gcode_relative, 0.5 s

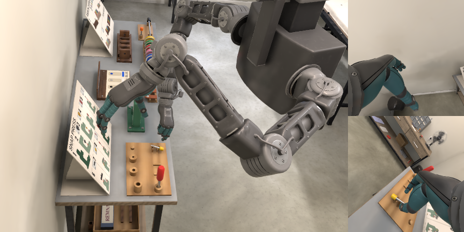R 283 -255 94, 25 -7 -97, 13 99 -3, 20, tips 15 22 124, 15 71 126, 6 43 74, -10 41 66. L 634 159 642, 0 0 -100, -100 0 0, 96, tips 15 12 123, 21 -106 124, 4 -106 125, -13 -107 122. Base. Camera 911 862 1319, -39 -65 -65, -90 42 12

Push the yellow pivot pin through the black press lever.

T1 G91 G1 X-6.9 Y19.5 Z-36.2 A1.3 B-2.3 C-9.4 S20.4
T2 G91 G1 X0.1 Y-0.1 Z0.4
